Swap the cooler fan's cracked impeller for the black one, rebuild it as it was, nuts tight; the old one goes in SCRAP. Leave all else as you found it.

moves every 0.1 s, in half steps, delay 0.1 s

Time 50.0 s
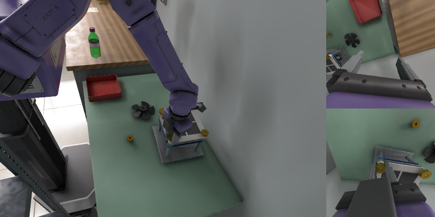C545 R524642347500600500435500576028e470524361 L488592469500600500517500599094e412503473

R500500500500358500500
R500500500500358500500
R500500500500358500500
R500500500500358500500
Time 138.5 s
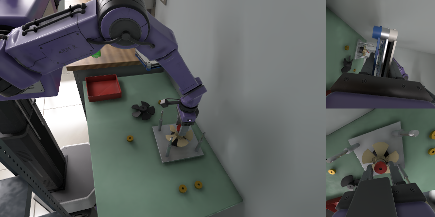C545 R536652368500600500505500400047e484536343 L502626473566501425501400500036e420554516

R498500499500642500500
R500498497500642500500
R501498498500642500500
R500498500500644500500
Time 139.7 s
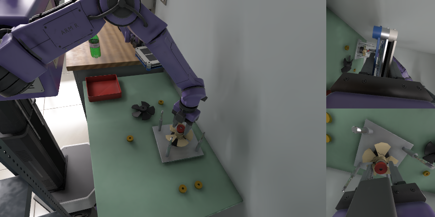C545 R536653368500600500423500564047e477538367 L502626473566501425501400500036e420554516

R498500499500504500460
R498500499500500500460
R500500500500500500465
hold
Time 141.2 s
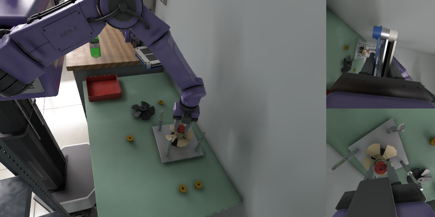C545 R536652368500600499400500496034e479536361 L502626473566501425501400500036e420554516

R498500499500356500500
R498500499500358500500
R497500500500358500500
R497500500500358500500
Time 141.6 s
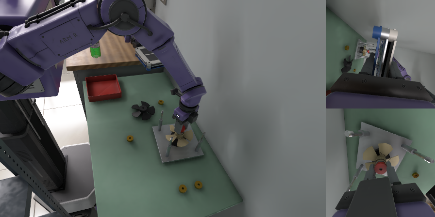C545 R537652368501600500434500425034e481535352 L502626473566501425501400500036e420554516

R497500500499356502500
R497500500499356502500
R497500500499356502500
R497500498499358502500
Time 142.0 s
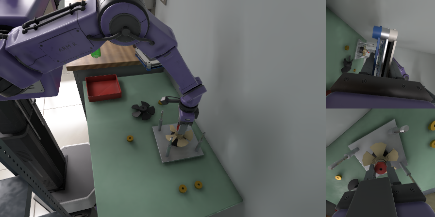C545 R537652368501600500509500400034e483536344 L502626473566501425501400500036e420554516

R497500498499358502500e512522439
R497500498499358502500
R497500498499356502500
R497500498499356502500
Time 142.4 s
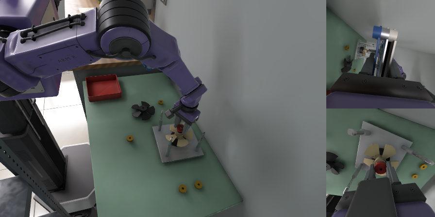C545 R537652368500600501578500438034e485539334 L502626473566501425501400500036e420554516

R497500498500356500500
R497500498500358500500
R497500498500358500500e506532452
R497500498500358500500
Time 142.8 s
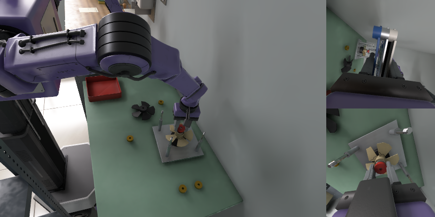C545 R536652368499600501599500514034e487543326 L502626473566501425501400500036e420554516

R498500499500356500500
R498500499500356500500
R498500499500356500500e502536464
R498500499500356500500
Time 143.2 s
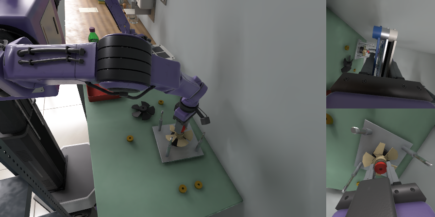C545 R536652368499600500558500582034e488548320 L502626473566501425501400500036e420554516

R498500499500356500500
R498500499500358500500
R498500499500358500500e499534474
R498500499500358500500
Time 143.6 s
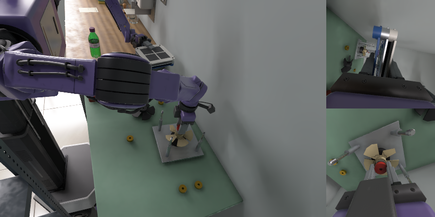C545 R536652368500600500480500598034e488554315 L502626473566501425501400500036e420554516

R498500499500364500500
R498498499500402500500
R500496500500444500500
R500496500
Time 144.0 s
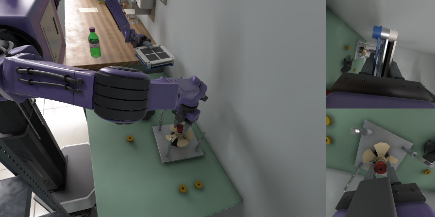C545 R536652368500600499422500563034e487558312 L502626473566501425501400500036e420554516

hold
hold
hold
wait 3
R498496499
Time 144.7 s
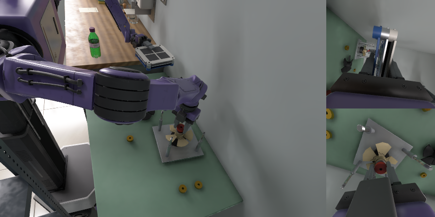C545 R536651368500600500419500559034e487558311 L502626473566501425501400500036e420554516

R496478499500504500500
R488462496500512500500
R462460487500526500500
R433472476500542500500e472470450
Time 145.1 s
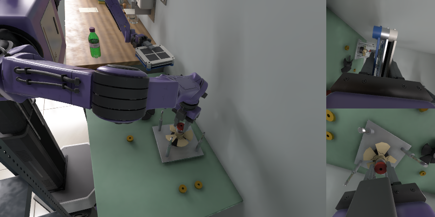C545 R536648367500600500421500562034e487557311 L502626473566501425501400500036e420554516

R404496464500558500500
R386518459500568500500
R379538455499574502500
R376550456500576503500
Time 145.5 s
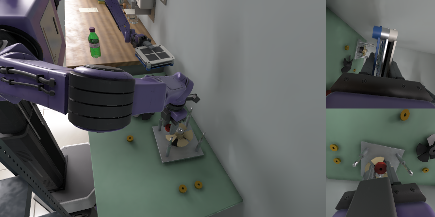C545 R521647362501600500445501583034e482552301 L501625473566501425501400500036e420554516

R378558457500576503500e468506449
R382566458502576501500e474516458
R390574461500574500500e480524463
R402580465500572500500
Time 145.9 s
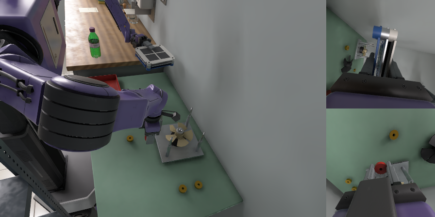C545 R504656355500600500480500598034e476552293 L502626473566501425501400500036e420554516

R423582473500566500500
R444578481500556500500
R468566489500538500500
R485552494
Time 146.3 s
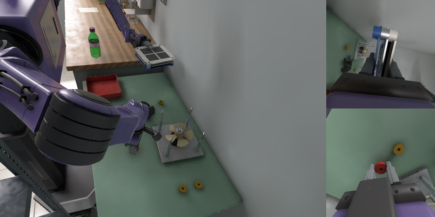C545 R490669350500600500518500598034e476556291 L501625473566501425501400500036e420554516

R495532496
R498516499500502500513
hold
hold
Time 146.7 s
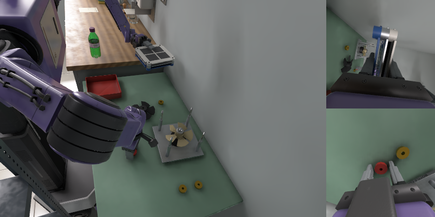C545 R488675350500600500526500597047e478559293 L502625473566501425501400500036e420554516

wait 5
R498498499
hold
hold
hold
hold
R502474501e487488483
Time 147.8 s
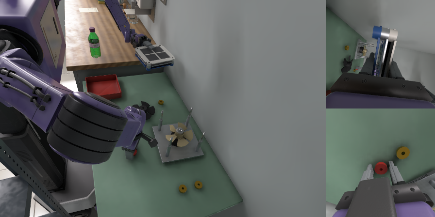C545 R488676350500600500526500597047e478560293 L502625473566501425501400500036e420554516

R506444502500500500497e476476472
R523412509
R543396516
R570396527
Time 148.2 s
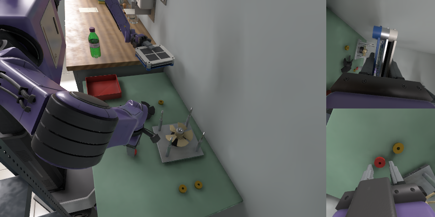C545 R490666350500600500526500596047e475557290 L502625473566501425501400500036e420554516

R594408534e507458525
R612424540e522470541
R621440545e532482554
R627454546e541494565
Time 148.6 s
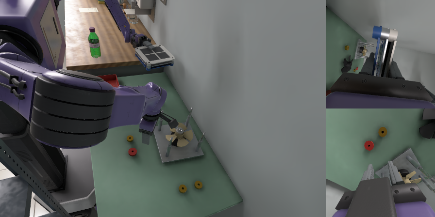C545 R503653355500600499526501597044e475549292 L501626473566501425501400500036e420554516

R629464548
R620476546
R608486542
R585498533
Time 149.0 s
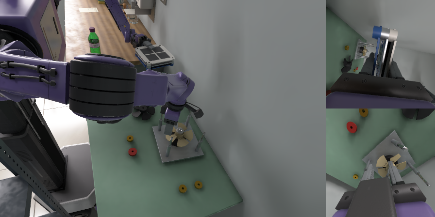C545 R526646364499600499526501597044e482549304 L502626473566501425501400500036e420554516

R565506523
R539508511
hold
hold
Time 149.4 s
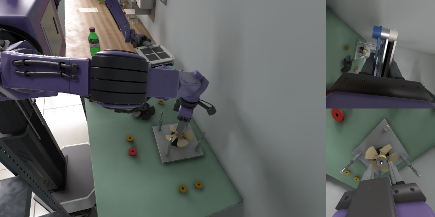C545 R535646368499600500526501597044e487551313 L502626473566501425501400500036e420554516

R500500500
hold
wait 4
R500520500
R502538501
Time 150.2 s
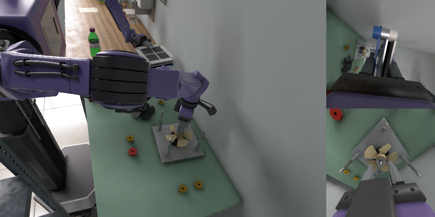C545 R536647368500600500526500597044e487552313 L502626473566501425501400500036e420554516

R500552500501500498500
R500552500
R500536500
hold
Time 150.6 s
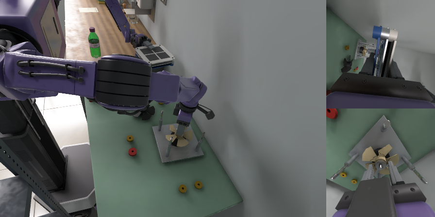C545 R536654368500600500526500596044e488555315 L502626473566501425501400500036e420554516

hold
R498500499500500500460
R498500499500500500460
R498500499500500500460
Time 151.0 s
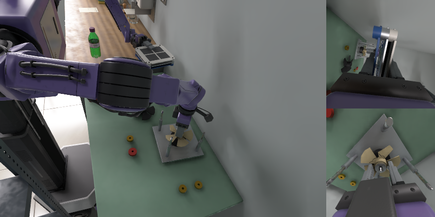C545 R536656368500600500526500597044e488556315 L502625473566501425501400500036e420554516

R500500500500500500490
R500500500500500500490
R500500500500500500490
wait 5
R498478499e496494489
R498454499e492482484
R490420503e483462475
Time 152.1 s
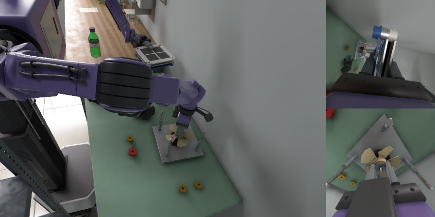C545 R536655368500600500526500597030e488556315 L502626473566501425501400500036e420554516

R475398507
R446396512
R417406518
R389432525
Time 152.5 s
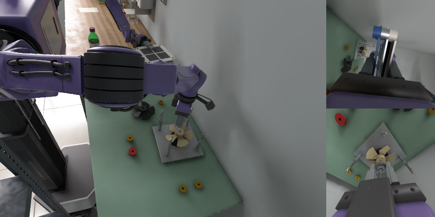C545 R532640369501600501526499597030e485548311 L502626473566501425501400500036e420554516

R374456529e471454476
R366484533e477466483
R363504534
R366526533
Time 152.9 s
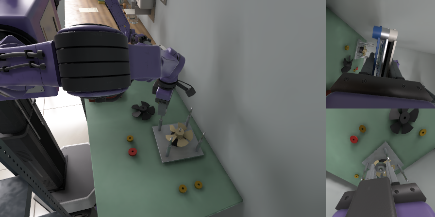C545 R515632373501600500526500597030e480540306 L501625473566501425501400500036e420554516

R370542531
R379562530
R388578527e526512549
R402594522e535530560
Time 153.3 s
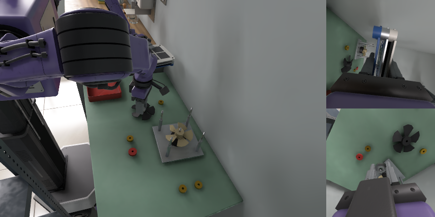C545 R494638378501600500526500597030e480537310 L502625473566501425501400500036e420554516

R417608518e540546567
R435616514e541558570
R450620510e539570566
R468612506
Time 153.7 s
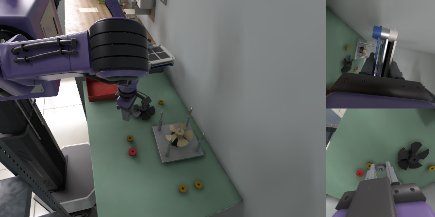C545 R479655382500600500526500597030e486543321 L502626473566501425501400500036e420554516

R482598504
R492576501
R497556500
R498532499
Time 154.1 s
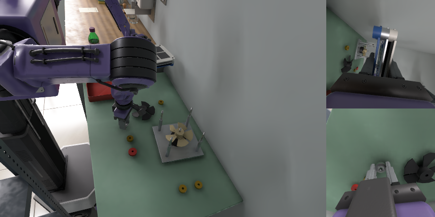C545 R475673383500600500526500597030e490554330 L502626473566501425501400500036e420554516

R498516499500500500514
R500504500
hold
hold
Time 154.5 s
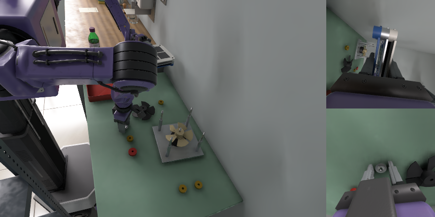C545 R475676383500600500526500597044e491557331 L501625473566501425501400500036e420554516

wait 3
R501476498e496486485
R504446498
R512410497
R524388495500500500510e472420450
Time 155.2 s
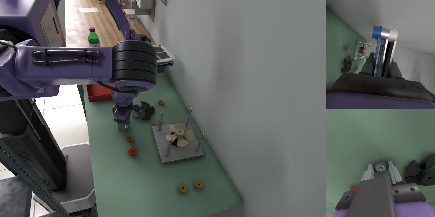C545 R475673383500600500526500597044e490555329 L502626473566501425501400500036e420554516

R540378490e464422434
R556378484e460432426
R574386480e460448423
R589396476
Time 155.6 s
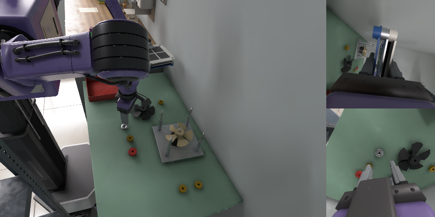C545 R479657382500600500526500597054e485542320 L501625473566501425501400500036e420554516

R603408474
R611420470
R620436469
R625450468e497512478
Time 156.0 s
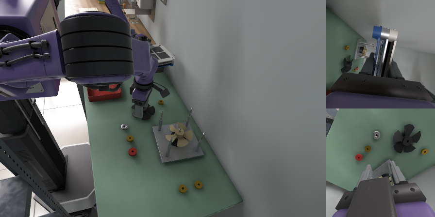C545 R497639377500600500526500597054e480537309 L502625473566501425501400500036e420554516

R631470467e509524492
R632492466
R627522466
R617548469
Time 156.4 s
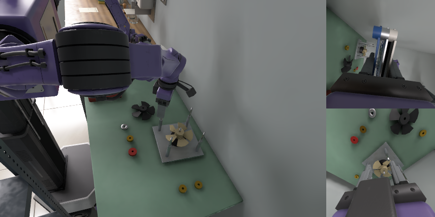C545 R515632373500600500526500597054e480540307 L501625473566501425501400500036e420554516

R592570476
R565582483
R534578490
R516566495
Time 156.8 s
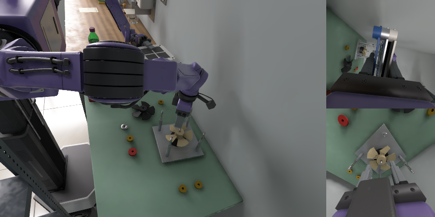C545 R534642368499600500526500597054e485548312 L502626473566501425501400500036e420554516

R506542499
hold
hold
R498502499
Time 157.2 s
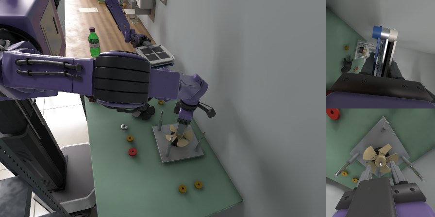C545 R536650368500600500526500597054e487553315 L502626473566501425501400500036e420554516

hold
hold
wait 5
R500518500e503516500
R500536500
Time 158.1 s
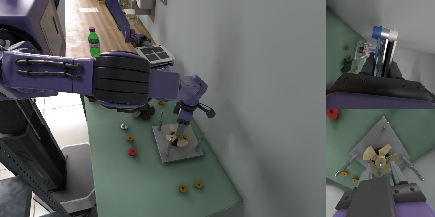C545 R536650368500600500526500597054e487553314 L502626473566501425501400500036e420554516

R500548500
R500546500
R500532500
hold
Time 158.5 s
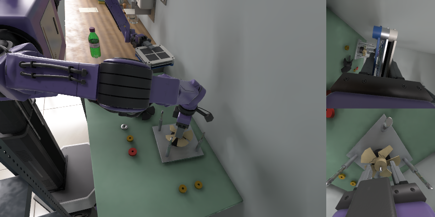C545 R537657368500600500526500597054e489557316 L502626473566501425501400500036e420554516

hold
R498500499501500498460
R498500499501500498460
R498500499500500500460
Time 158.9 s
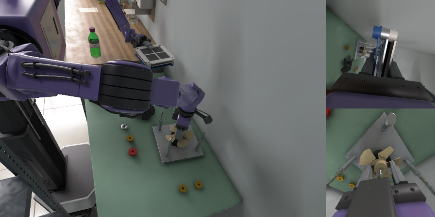C545 R536659368500600500526500597052e489558316 L502625473566501425501400500036e420554516

R500500500500500500490
R500500500500500500490
R500500500500500500490
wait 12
R498478499
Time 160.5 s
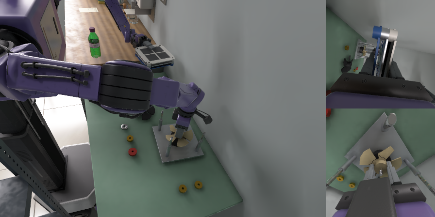C545 R537659368500600500526500597036e489558316 L502626473566501425501400500036e420554516

R498454499
R500418500
R497392500e481448476
R491374506e476442475
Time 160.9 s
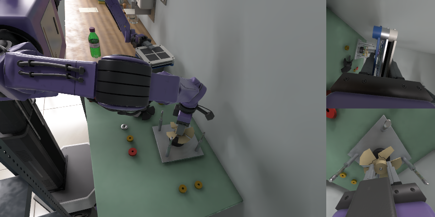C545 R537651368500600500526500597036e488554315 L502626473566501425501400500036e420554516

R481368513e474438478
R464374528e472436487
R445386544e472436497
R423410560e477442508
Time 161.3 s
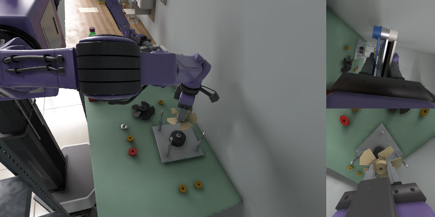C545 R533630370501600501526499597036e484544311 L502626473566501425501400500036e420554516

R408434571
R396460580
R393480585
R390498588
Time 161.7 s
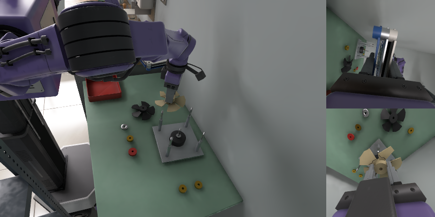C545 R518620382501600500526500597036e480535313 L502625473566501425501400500036e420554516

R389512587e500474557
R390522585e504482565
R391528584e504486572
R394534583e504488582
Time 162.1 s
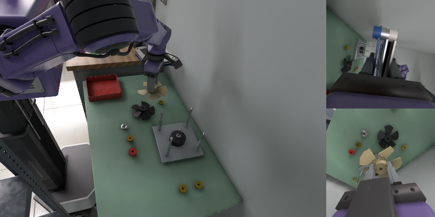C545 R501622396501600500526500597036e480530322 L502626473566501425501400500036e420554516

R394538583e501492590
R394544583e499498596
R395546582e497504602
R396550580
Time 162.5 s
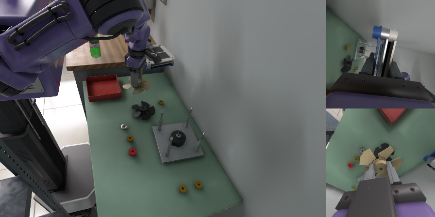C545 R483628410501600500526500597036e480528336 L502626473566501425501400500036e420554516

R397554579
R399558580
R400560578
R402562579
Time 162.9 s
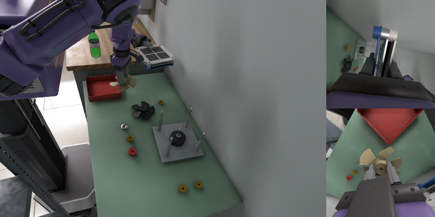C545 R467637422500600499526500597036e478530355 L502626473566501425501400500036e420554516

R403566578e468546608
R404570576e479570596
R407574573e490594582
R413578570e499618569
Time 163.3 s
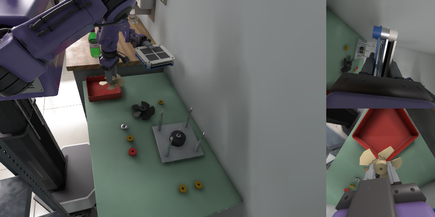C545 R451648435500600499526501597036e472537373 L501626473566501425501400500036e420554516

R424582563e500630557
R445584544e502624538
R469582525e508618516
R488572509e512600501
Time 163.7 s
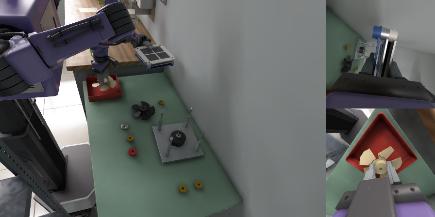C545 R439662444500600499526501597036e472556383 L502626473566501425501400500036e420554516

R499556502e513580489
R501534498e508554493
R501516498501500498518
R500506500
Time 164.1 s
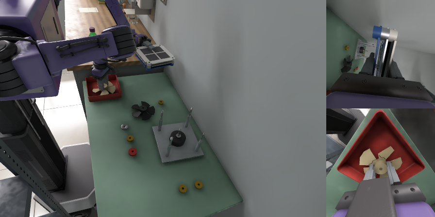C545 R438670445500600500526500597036e474571383 L502626473566501425501400500036e420554516

hold
hold
hold
hold
hold
